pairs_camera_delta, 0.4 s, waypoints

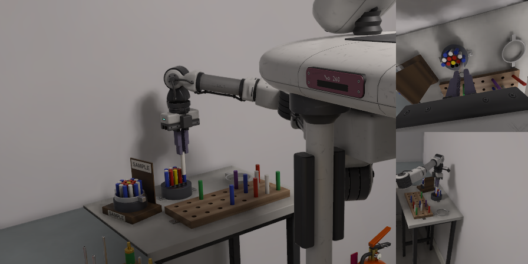R -48 55 1612, 6 97 24, 83 -18 53, 10. Camera 576, -6 -97 -24

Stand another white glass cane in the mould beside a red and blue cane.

position x=+3 y=+44 z=+12 rotation rx=-0.1 ry=+0.5 rz=+0.1 grip=-10
